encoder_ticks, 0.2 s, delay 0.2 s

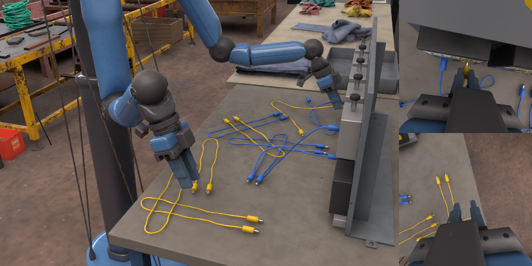R joints 42 2 123 14 -107 -31, 408 -441 172, 37 -3 -93, -8 -100 0, 24. L joints 11 22 75 6 -69 -11, 670 309 76, 48 0 -88, 1 -100 0, 13. Torso joints 775. Base. Camera 732 -1136 681, -35 82 -46, 93 37 -4
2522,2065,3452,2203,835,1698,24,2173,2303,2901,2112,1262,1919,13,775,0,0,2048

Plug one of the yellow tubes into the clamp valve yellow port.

2517,2069,3446,2200,837,1701,24,2168,2344,2832,2110,1292,1923,0,775,0,0,2048
